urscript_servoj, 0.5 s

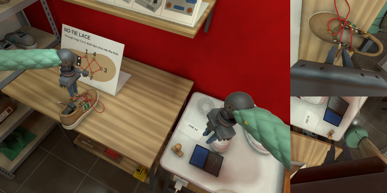R joints 107 81 -114 122 -77 78 102, 569 -431 196, -11 24 -96, -90 -44 0, 24. L joints 87 50 -102 106 92 -83 -39, 716 245 104, -17 1 -98, -98 7 17, 23. Torso joints 665. Base. Camera 151 -287 928, 60 16 -79, 24 -97 -1
servoj([1.8594, 1.4204, -1.9932, 2.1351, -1.3516, 1.3636, 1.7753]) # right
rq_move(200) # right
servoj([1.5243, 0.8674, -1.7776, 1.8463, 1.6103, -1.4461, -0.6733]) # left
rq_move(202) # left
set_torso([0.665])
set_base([0.000, 0.000, 0.0000])

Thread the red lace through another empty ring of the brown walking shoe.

servoj([1.8603, 1.4193, -1.9925, 2.1327, -1.3494, 1.3655, 1.7741]) # right
servoj([1.5311, 0.8945, -1.8060, 1.9054, 1.5083, -1.3586, -0.6408]) # left
set_torso([0.664])
set_base([0.000, 0.000, -0.0002])
